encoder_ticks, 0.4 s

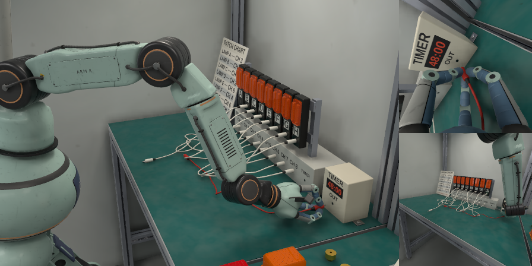R joints 34 68 81 133 47 23, 650 -318 32, 90 1 -44, -44 -1 -90, 6, tips 0 -13 143, 8 4 145, -9 4 146. Torso joints 280. Base. Camera 23 -1136 681, 32 86 -40, 94 -35 -2
2434,2822,2965,3562,2586,2311,6,0,-13,143,8,4,145,-9,4,146,280,0,0,2048

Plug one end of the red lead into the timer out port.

2423,2840,2930,3580,2583,2312,18,0,6,131,-20,-11,121,20,-10,122,280,0,0,2048
